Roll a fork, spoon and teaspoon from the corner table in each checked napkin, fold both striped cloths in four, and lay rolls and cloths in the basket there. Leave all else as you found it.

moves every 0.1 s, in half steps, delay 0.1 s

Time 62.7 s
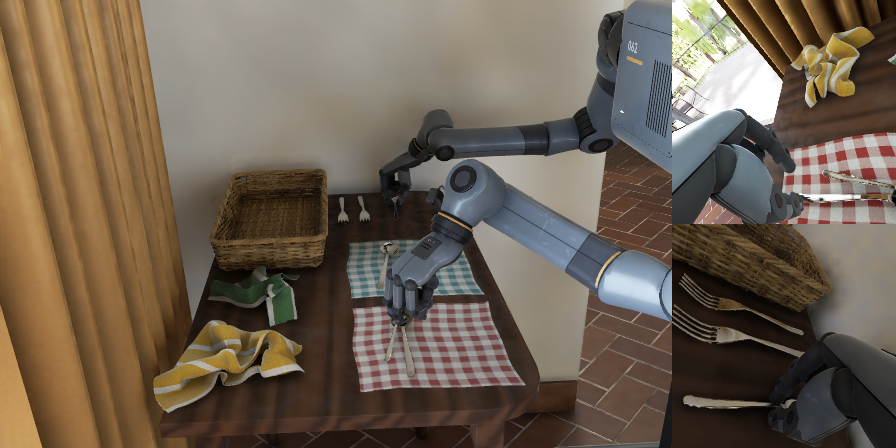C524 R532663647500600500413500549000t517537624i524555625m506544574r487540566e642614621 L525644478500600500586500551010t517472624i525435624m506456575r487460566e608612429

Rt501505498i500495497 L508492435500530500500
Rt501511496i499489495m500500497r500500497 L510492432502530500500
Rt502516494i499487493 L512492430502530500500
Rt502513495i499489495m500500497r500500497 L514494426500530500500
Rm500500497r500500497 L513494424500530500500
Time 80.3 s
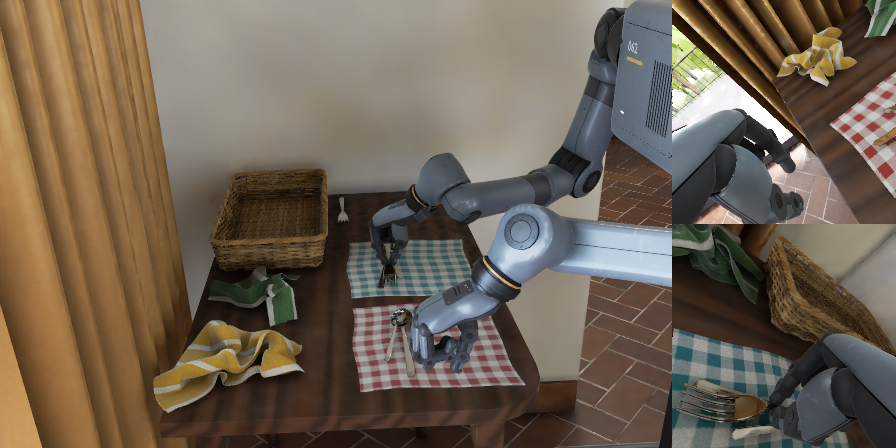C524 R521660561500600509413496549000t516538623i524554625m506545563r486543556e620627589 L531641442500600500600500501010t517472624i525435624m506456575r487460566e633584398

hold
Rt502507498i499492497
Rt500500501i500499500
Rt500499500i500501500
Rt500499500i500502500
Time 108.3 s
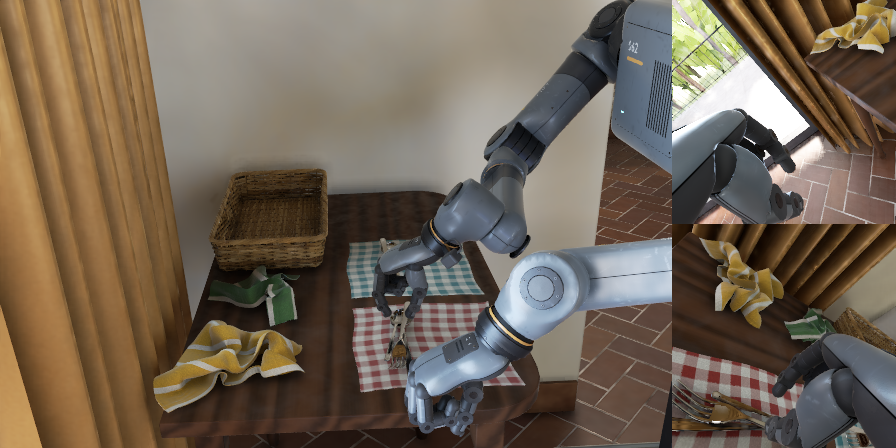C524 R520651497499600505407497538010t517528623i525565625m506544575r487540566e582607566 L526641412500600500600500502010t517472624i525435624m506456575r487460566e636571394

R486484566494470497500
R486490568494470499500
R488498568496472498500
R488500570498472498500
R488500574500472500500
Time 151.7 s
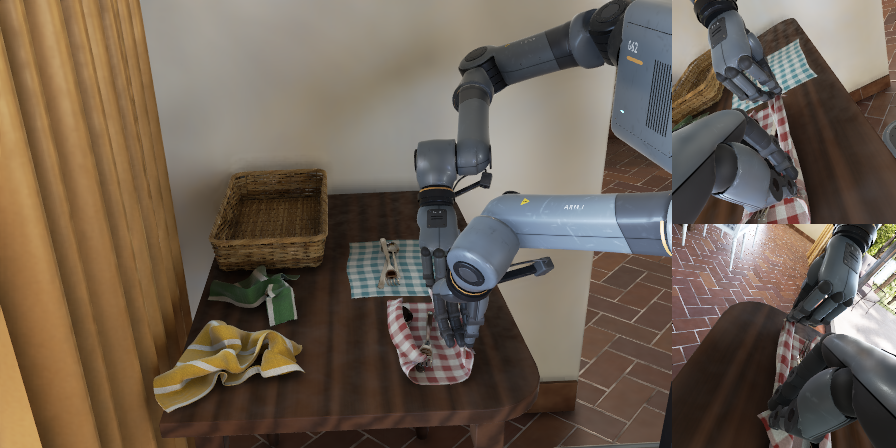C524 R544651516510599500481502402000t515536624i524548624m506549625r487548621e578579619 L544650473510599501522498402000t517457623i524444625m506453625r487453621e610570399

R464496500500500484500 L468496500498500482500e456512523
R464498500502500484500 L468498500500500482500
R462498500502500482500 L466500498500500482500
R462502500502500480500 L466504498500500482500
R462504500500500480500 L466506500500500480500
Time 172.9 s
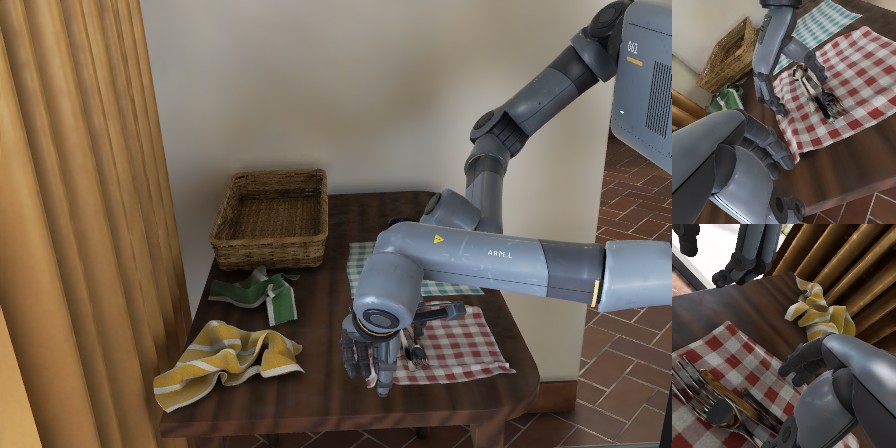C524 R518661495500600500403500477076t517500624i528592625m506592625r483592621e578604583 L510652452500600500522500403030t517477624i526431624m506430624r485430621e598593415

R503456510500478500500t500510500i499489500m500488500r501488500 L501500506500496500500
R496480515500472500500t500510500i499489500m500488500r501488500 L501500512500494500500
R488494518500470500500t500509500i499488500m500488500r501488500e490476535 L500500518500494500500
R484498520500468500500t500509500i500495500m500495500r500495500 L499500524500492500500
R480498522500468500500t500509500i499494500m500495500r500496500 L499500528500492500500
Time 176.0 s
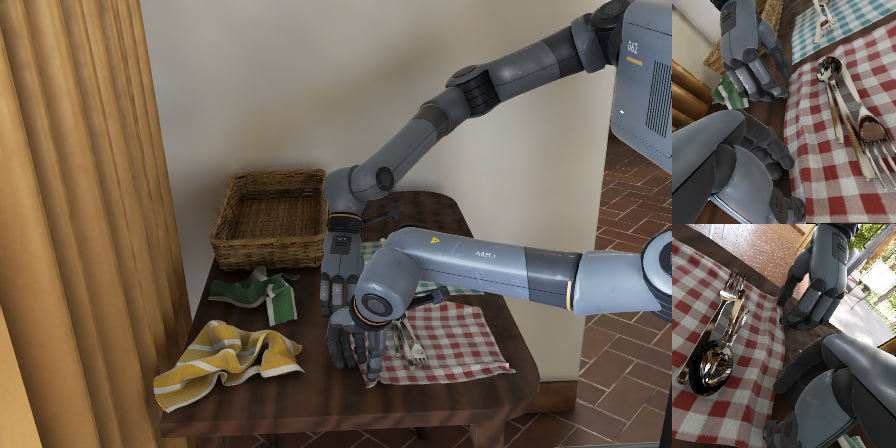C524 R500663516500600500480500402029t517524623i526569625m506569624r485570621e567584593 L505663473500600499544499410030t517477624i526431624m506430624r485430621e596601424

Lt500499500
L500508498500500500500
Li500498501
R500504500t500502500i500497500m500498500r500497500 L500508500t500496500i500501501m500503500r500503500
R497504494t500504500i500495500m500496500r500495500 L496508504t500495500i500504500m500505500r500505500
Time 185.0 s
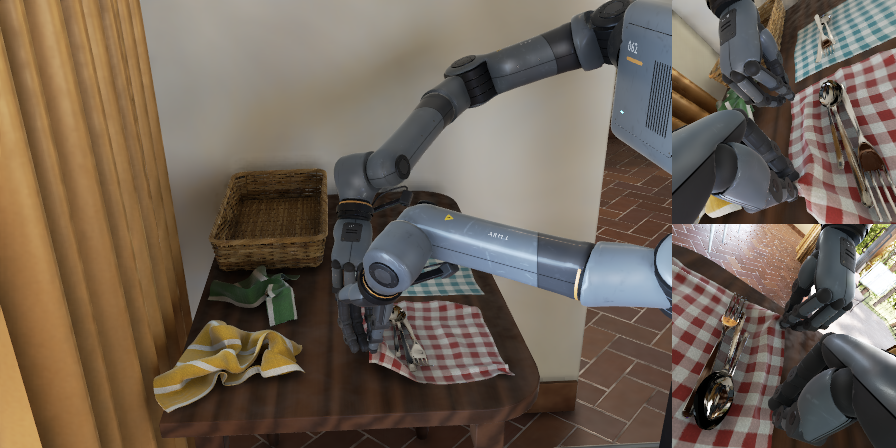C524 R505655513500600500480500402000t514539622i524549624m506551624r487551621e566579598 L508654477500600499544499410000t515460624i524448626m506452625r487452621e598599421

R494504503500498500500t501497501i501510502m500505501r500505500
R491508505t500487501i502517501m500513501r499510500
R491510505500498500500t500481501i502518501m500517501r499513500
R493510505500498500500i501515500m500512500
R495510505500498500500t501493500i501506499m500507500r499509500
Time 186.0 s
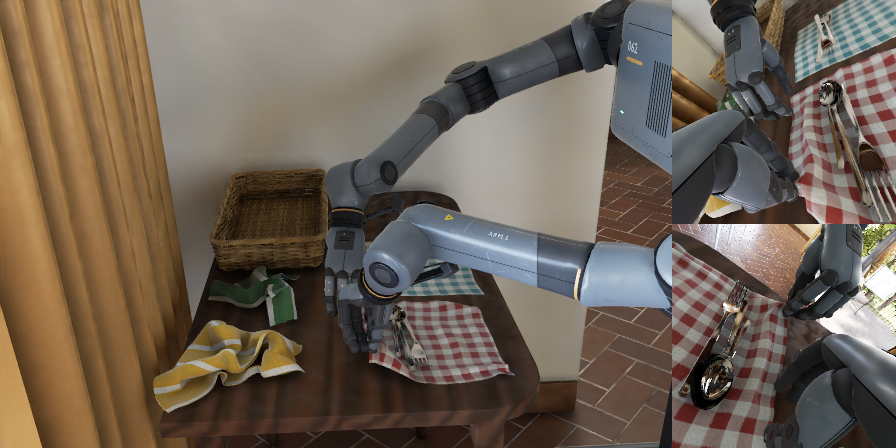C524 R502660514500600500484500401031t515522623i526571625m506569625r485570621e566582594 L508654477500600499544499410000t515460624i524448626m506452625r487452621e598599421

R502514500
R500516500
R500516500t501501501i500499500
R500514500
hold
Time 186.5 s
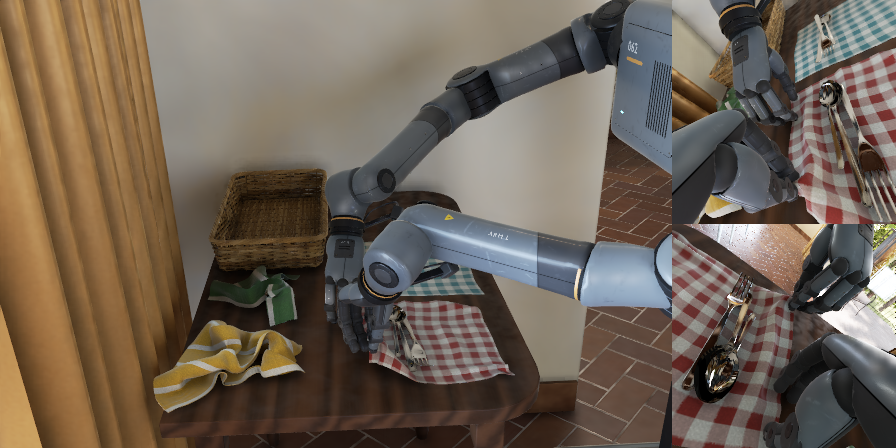C524 R502664514500600500484500401030t516523623i526570625m506569625r485570621e567584592 L508654477500600499544499410000t515460624i524448626m506452625r487452621e598599421

R500508502t500501500
hold
hold
R500508498t500504500i500496500m500496500r500496500
R499508494t500506500i499494500m500494500r500495500
R499508492m500494500r500495500
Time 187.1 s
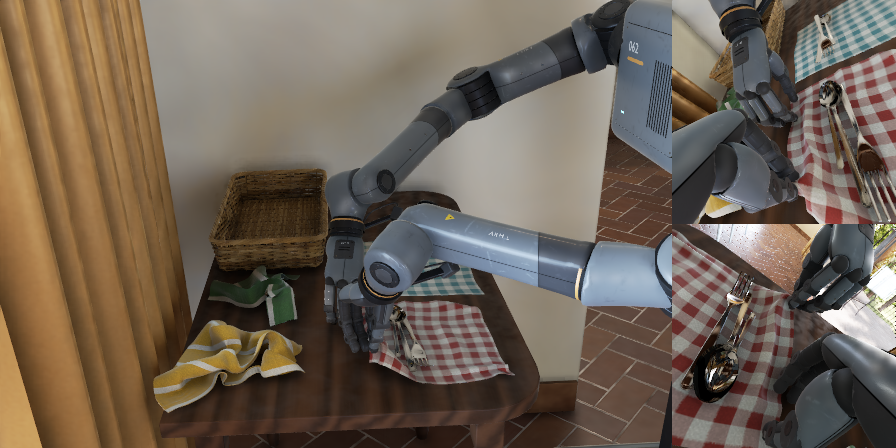C524 R502664514500600500484500401027t517524624i525568625m506567625r486568621e566584591 L508654477500600499544499410000t515460624i524448626m506452625r487452621e598599421

R499510490t500506500i499494500m500494500r500495500
R499510492t500506500i499494500m500494500r500495500
R501510494t500508499i499494499m500494499r500495500
R501510494t500509499i499493499m500494499r500495500
R499510494t501509499m500494500r500495500
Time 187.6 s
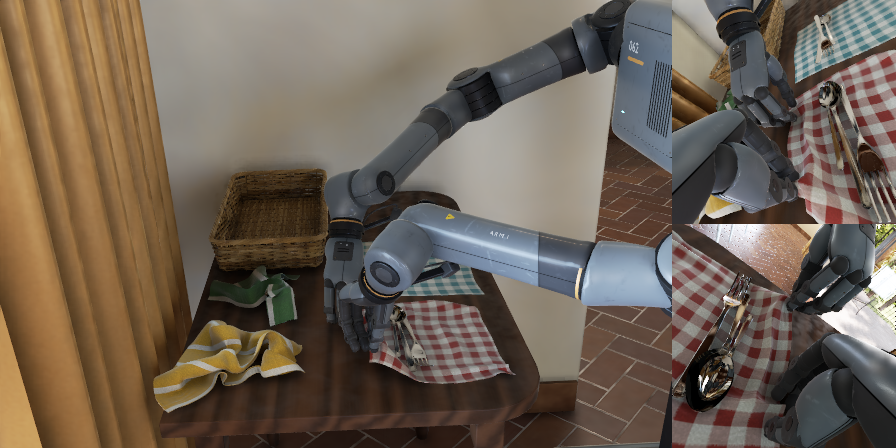C524 R501664512500600500484500401015t516528625i525560625m506558625r486560621e566584590 L508654477500600499544499410000t515460624i524448626m506452625r487452621e598599421

Rt501508499i500496500r500494500
R502508496t501508499i500496500m500495500r501494500
Rt501508499i500496500m500494499r501494500
R502504498i500495500m500495500r501494500
R502500500t500506500i500495500
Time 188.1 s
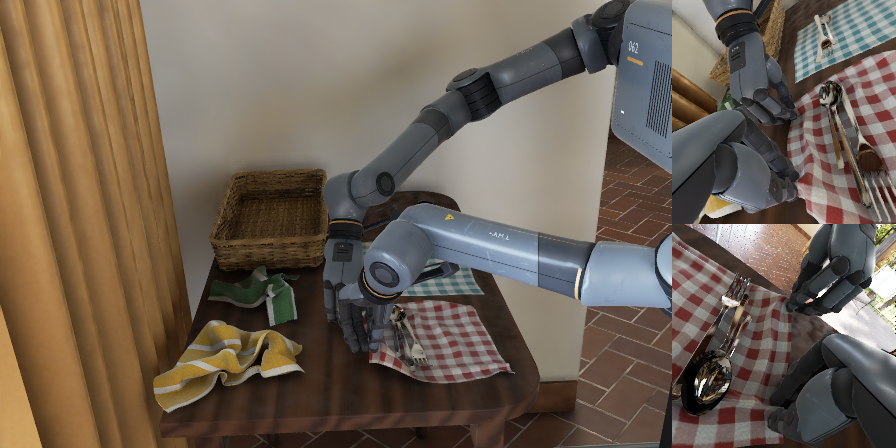C524 R501664511500600500484500401000t516536624i524553625m506550625r487552621e566584589 L508654477500600499544499410000t515460624i524448626m506452625r487452621e598599421

R502498500t500507500
Rt500508500
Rt501507498m500498499
Rt502515495i499491497m500496498
Rt503522491i499486494m500494496
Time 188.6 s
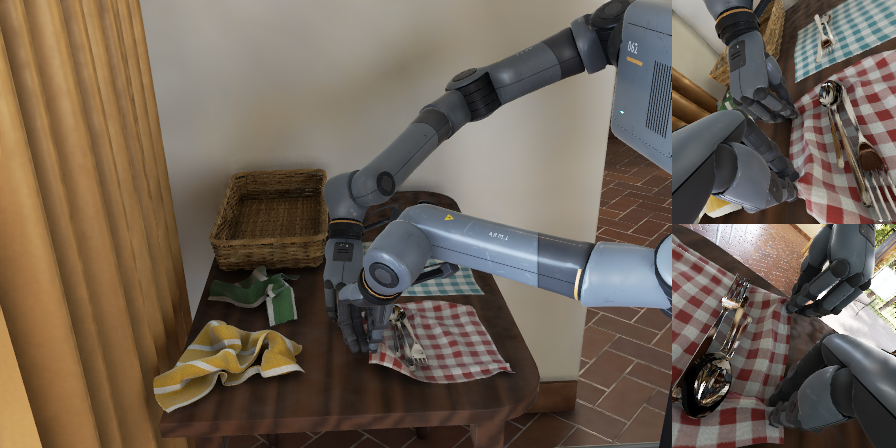C524 R501663511500600500484500401000t516539625i524552625m506548625r487548621e566584589 L508654477500600499544499410000t515460624i524448626m506452625r487452621e598599421

Rt504524490i499485494m500494496
hold
hold
hold
R500496500
R502492500
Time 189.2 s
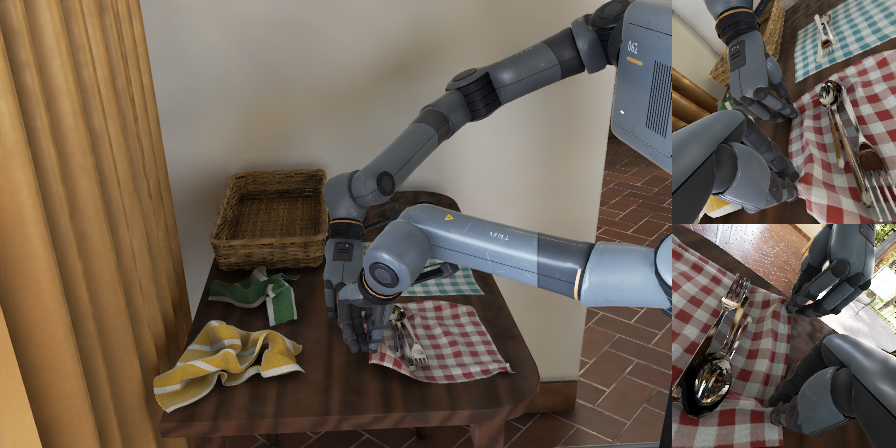C524 R501663511500600500484500401000t515540624i524551625m506547624r487548621e566584589 L508654477500600499544499410000t515460624i524448626m506452625r487452621e598599421

R502488500
R504488502
R504488502e497486508
R506486499e497486510
R508484499
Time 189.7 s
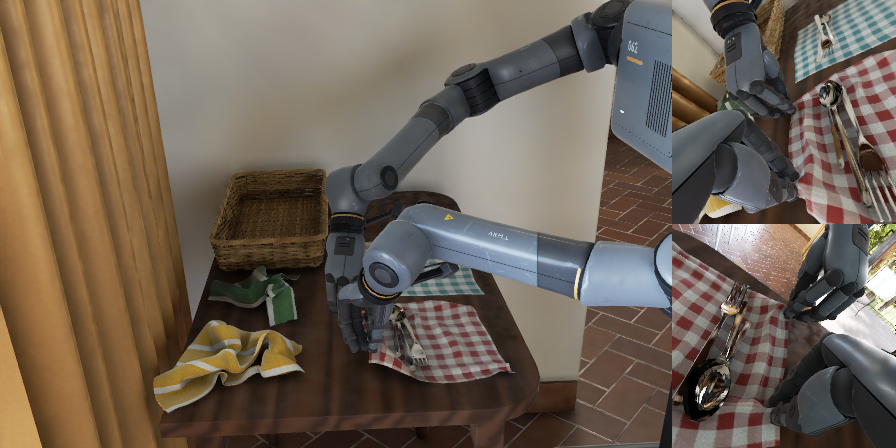C524 R502660511500600500484500401000t515540624i524551625m506547624r487548621e566582591 L508654477500600499544499410000t515460624i524448626m506452625r487452621e598599421

R510484501
R512480501
R514480500
R510488501
R504496500
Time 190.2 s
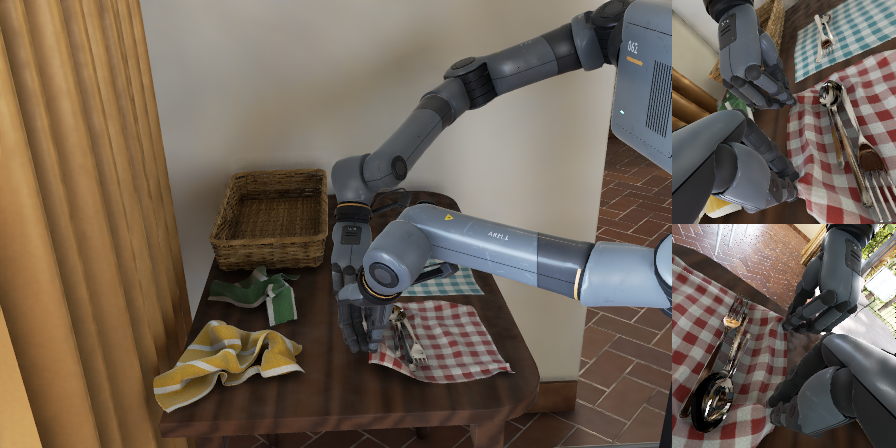C524 R505655511500600500484500401000t515540624i524551625m506547624r487548621e566580596 L508654477500600499544499410000t515460624i524448626m506452625r487452621e598599421

hold
hold
R504492504 L508494499500502500500
R511486505 L516486496
R515484504 L518484496500504500500
R515486504 L518484496
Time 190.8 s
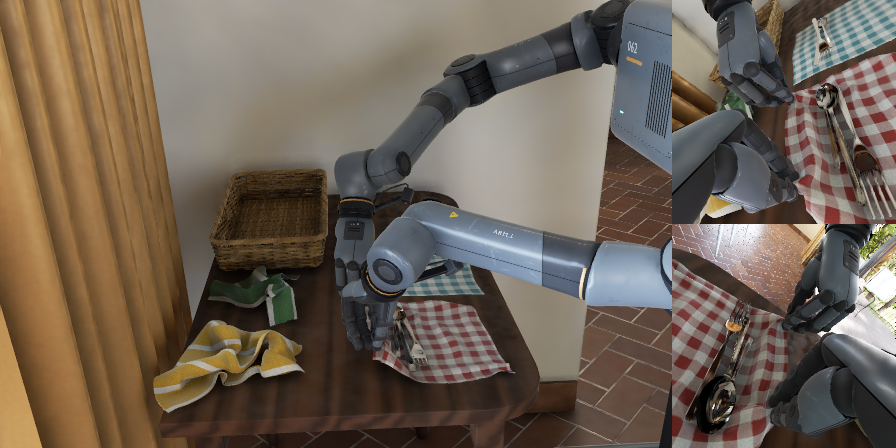C524 R507653512500600500484500401000t515540624i524551625m506547624r487548621e566579599 L511652476500600499542499409000t515460624i524448626m506452625r487452621e599599419

R513488507 L518486496500504500500
R515490504 L520490496500504500500
R517490504 L520490496500504500500
R519490504 L522492495500506498500
R519492506 L522494497500506498500
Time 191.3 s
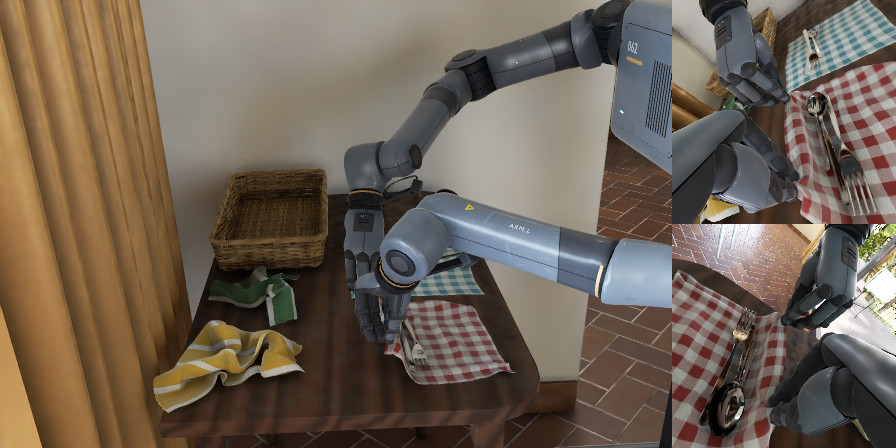C524 R511650513500600500484500401000t515540624i524552625m506547624r487548621e567577602 L515649475500600499539500408000t515459624i524447626m506452625r487452621e602598416

R517494504 L520494498500506500500
R510498503 L514496496
hold
R500500502
hold
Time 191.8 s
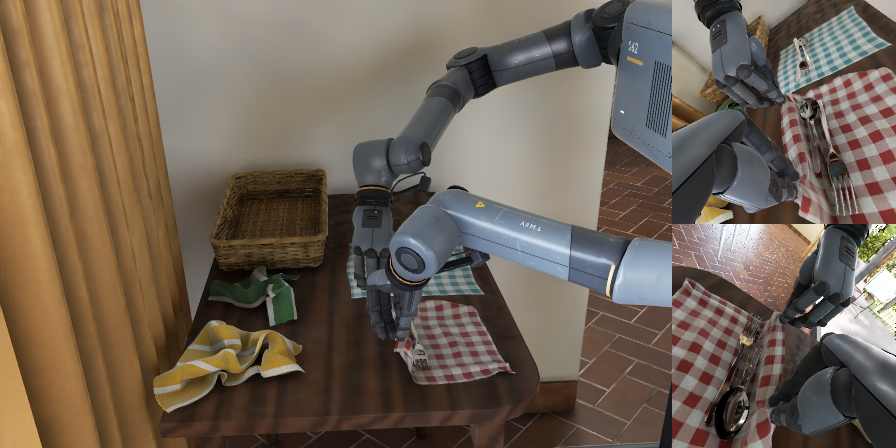C524 R514649513500600500484500401000t515541624i524552625m506547624r487548621e568577605 L519648475500600500536500407000t515459624i524447626m506452625r487452621e605597414

hold
R504498504 L504498498
R508494503 L510498499500502500500
R510492503 L514498498
R512492503 L514498498500502500500
R513492505e501488510 L514498496500502500500
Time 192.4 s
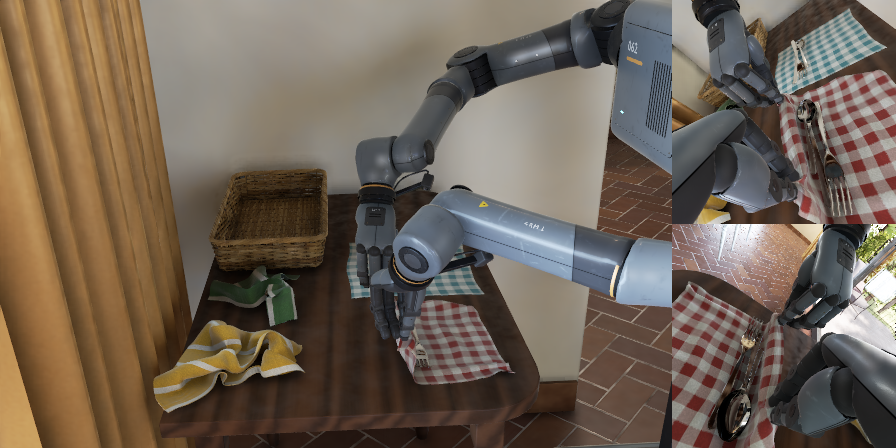C524 R516648513500600500484500401000t515541624i524552625m506547624r487548621e569576606 L521647475500600500535500406000t515459624i524447626m506452625r487452621e606597413

R512494503 L514498496
R510492503 L514498498500502500500
R510492503 L512498499
L508498499498502500500
L502500498
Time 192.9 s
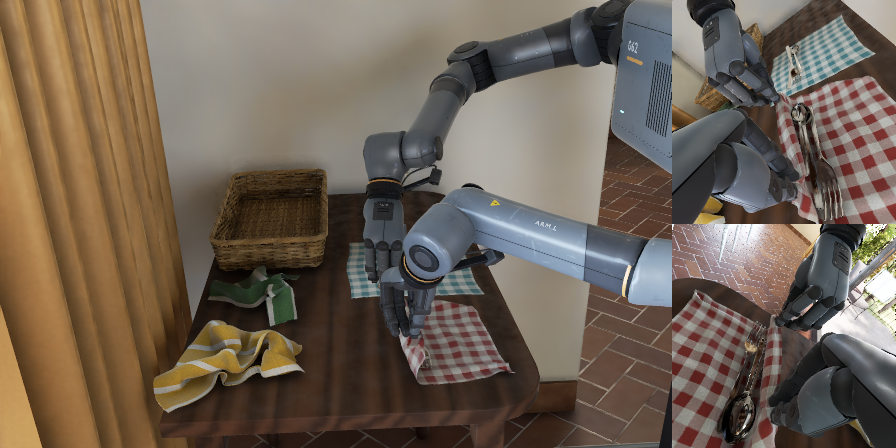C524 R519646513500600500484500401000t515541624i524552625m506548624r487548621e569574609 L525647475500600500533500406000t515459624i524447626m506452625r487452621e609596411

hold
R500500502
R500500502
hold
hold
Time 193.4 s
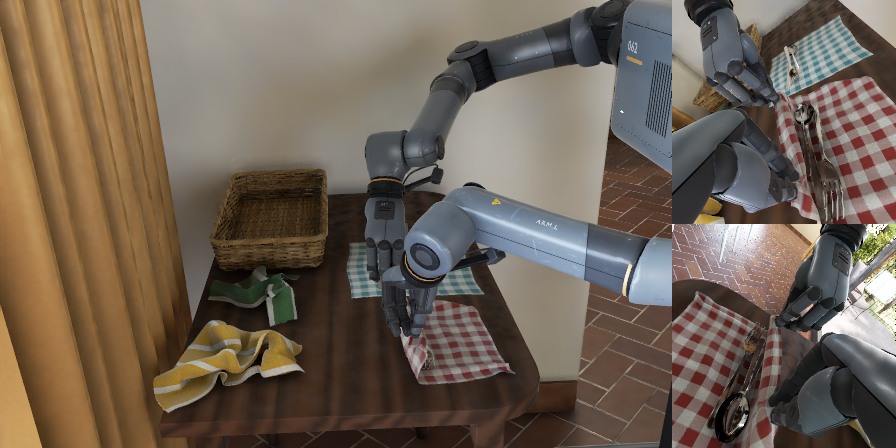C524 R520646513500600500484500401000t515541624i524552625m506547624r487548621e569574609 L525647475500600500532500405000t515459624i524447626m506452625r487452621e609596411

R512504503501500508500 L514506496499502508500
R529508503502500516500 L528510497500504516500
R537512504500500518500 L534512498500504520500
R535514504500500518500 L532514498498504520500
R529518505500500520500 L530518499498506518500
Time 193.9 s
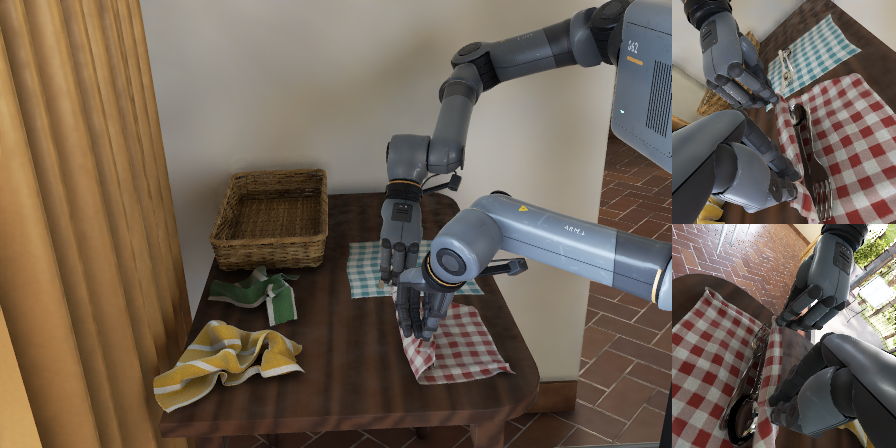C524 R526648513487599500484498401000t515541624i524552625m506548624r487548621e573577614 L531649475486599500529504404000t515459624i524447626m506452625r487452621e618597408

R527524503500500520500 L526524499498506518500
R525528503500500518500 L522526497498504518500
R523528503500500518500 L520526498498502518500
R518528502500500516500 L516526498498502516500
R514526502500500514500 L512526497500502514500
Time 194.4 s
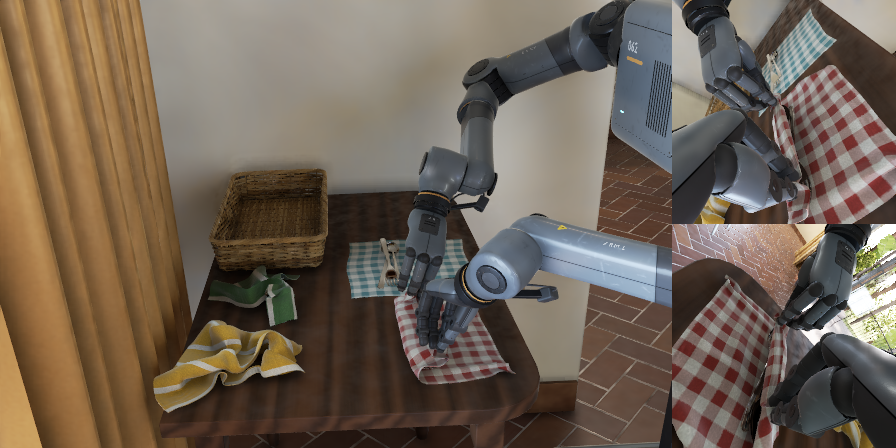C524 R532653514472596499485495401000t515541624i524552625m506548624r487548621e580585617 L536655475471596499525507403000t515459624i524447626m506452625r487452621e627598406

R508528503500500514500 L508526497499500512500
R506526501502500514500 L506524497499500512500
R504516502 L504516498
hold
R498502502500500502500
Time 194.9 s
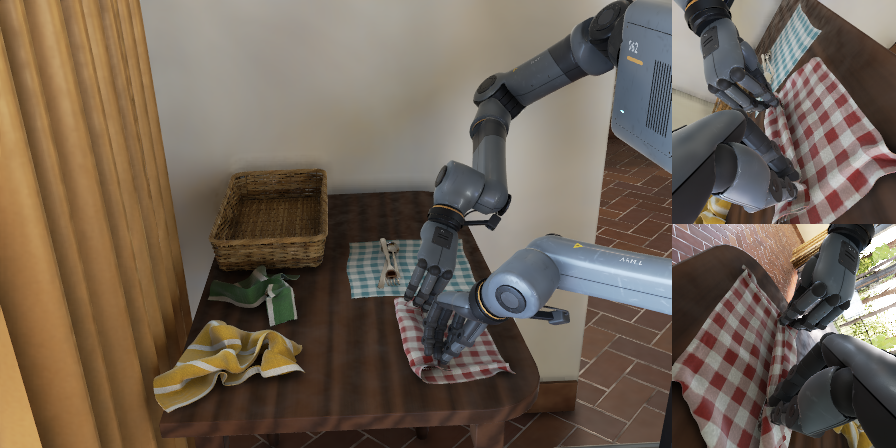C524 R534659514463593499485493401000t515541624i524552625m506548624r487548621e586594618 L537660475463593500524509403000t515459624i524447626m506452625r487452621e633600407

hold
hold
Lt504478491
hold
R502502502 L504502498
R506502503 L510500499
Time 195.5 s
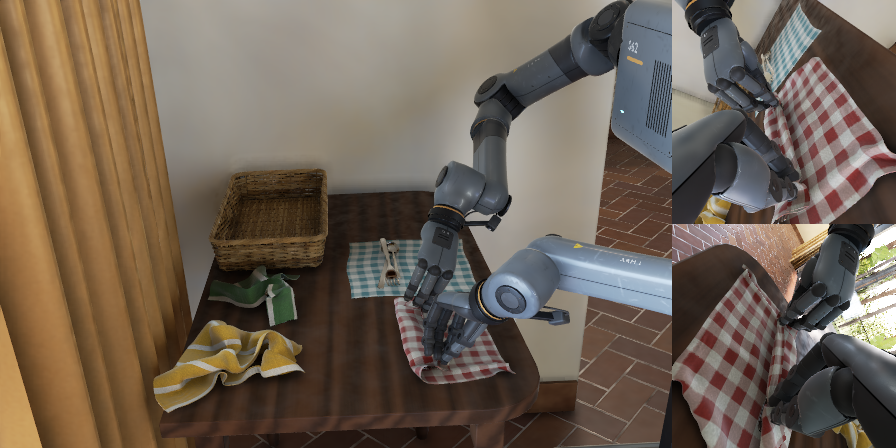C524 R534659514462593499486493401000t515541624i524552625m506548624r487548621e587594618 L537660475463593500524509403000t515459624i524447626m506452625r487452621e633600407

R508500503 L512498499
R508500503 L510498499
R508500503 L510500497
R506500501 L510500497
hold
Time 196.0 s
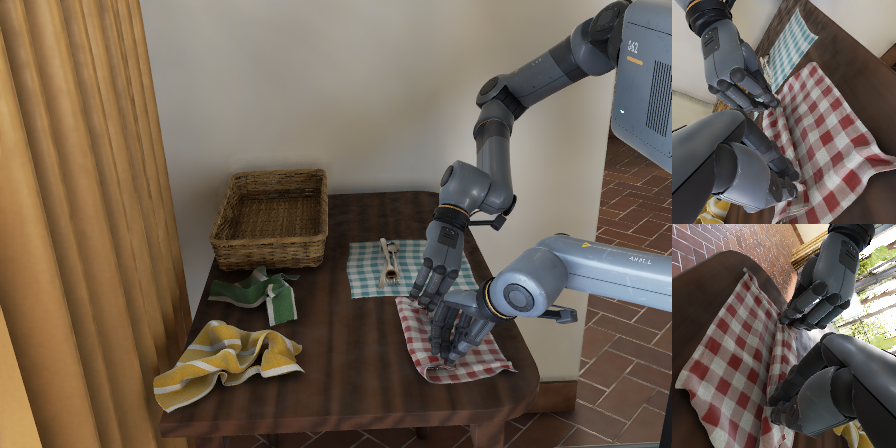C524 R536658514462593499486493401000t515541624i524552625m506548624r487548621e588595619 L540659475463593500524509403000t515459624i524447626m506452625r487452621e635600407

R500502502 L502500498
hold
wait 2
Rm500494497 Li499515494
Rt503513495i499493497m500501499r500505500 L500502498t503487495i499508497m500499499r500495500
R500502504t502496499i501508501m500513501r499512500 L502502498t502505499i501494500m500488500r499490500
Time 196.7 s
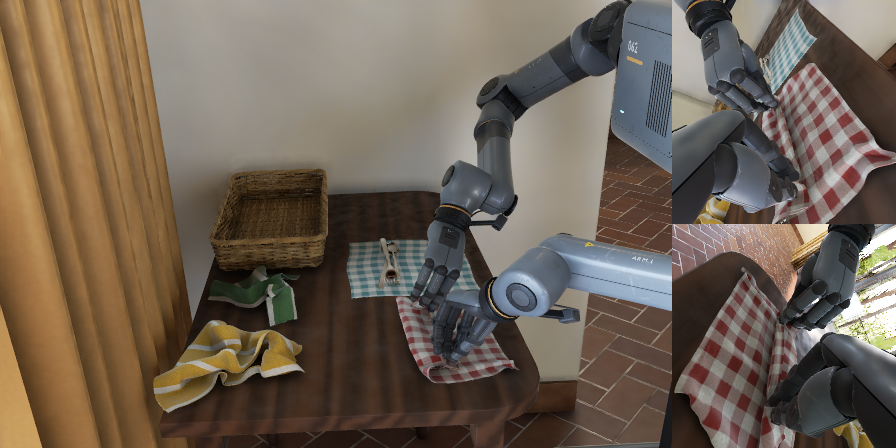C524 R536658514462593499486493401000t515541624i524552625m506548625r487548621e588595619 L541659475463593500524509403000t515459624i524447626m506452625r487452621e636599406

Rt501485500i501516499m500522502r498523502 Lt502513500i501486500m500479502r498482500
R500500502t501481501i501516500m500514501r499516500 Lt501518500i501485499m500484501r499487500
Rt500486500i501512499m500510499r499510499 Lt500514500i501488499m500490499r499492500
Rt500494500i500504500 Li500495499r499494500
Ri500500499
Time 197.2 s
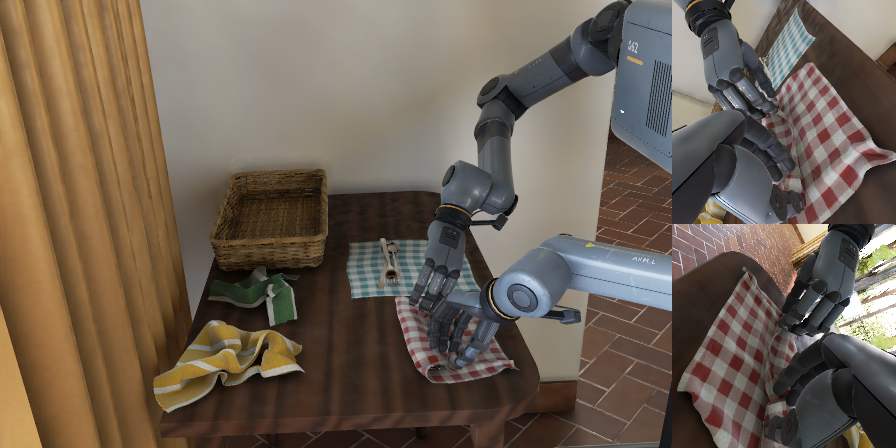C524 R537659514462593499485493401027t517525624i526569625m506567625r486569621e588595619 L541659475463593499524509403025t517474624i525431625m506432625r486435621e636599406

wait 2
Rt500501500
hold
R502500500
L502500500
R502500500
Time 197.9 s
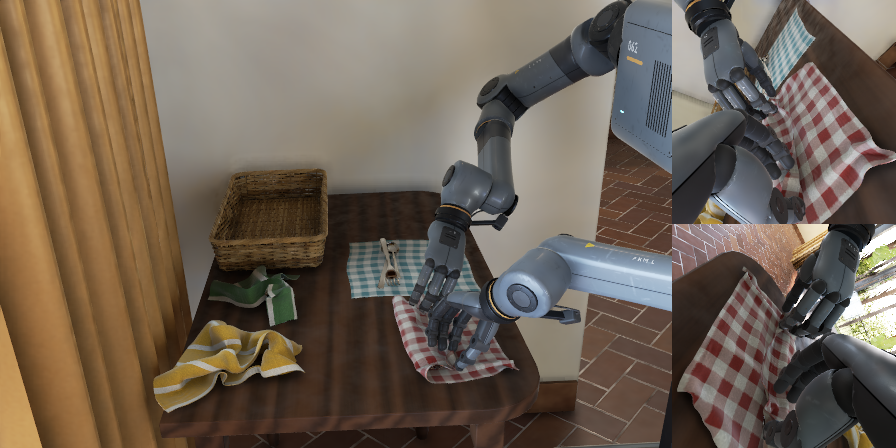C524 R537659514462593499485493401029t517524624i526569624m506570625r485570621e588595619 L541659475463593499524509403029t517476623i526430625m506431624r485430621e636599406

R502500500 L502498500
R502500500 L502498500
R502500500 L502500500
hold
L502500502
hold
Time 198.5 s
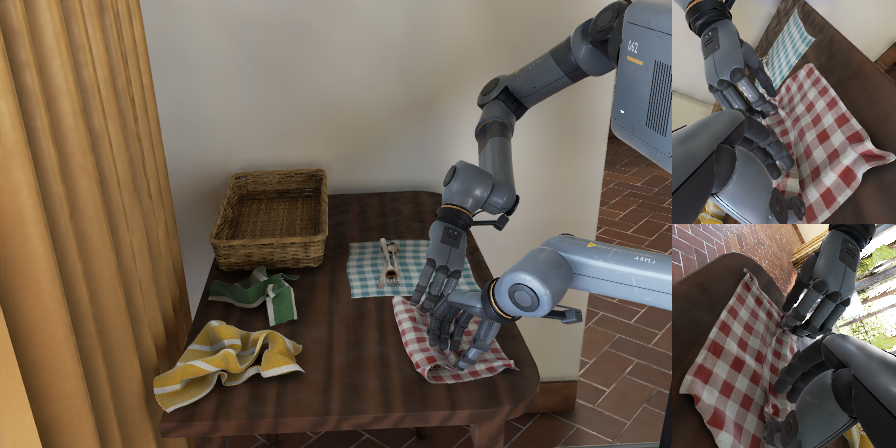C524 R537659514462593499485493401029t517524624i526569624m506570625r485570621e589595619 L541659475463593499524509403029t517476623i526430625m506431624r485430621e637599406

hold
hold
R512488499503494492500 L512488497499504492500
R522478497506486483500 L524476495496508482500
R526480497506482479500 L528480495496510480500
R530490497503482477500 L530490497498512480500
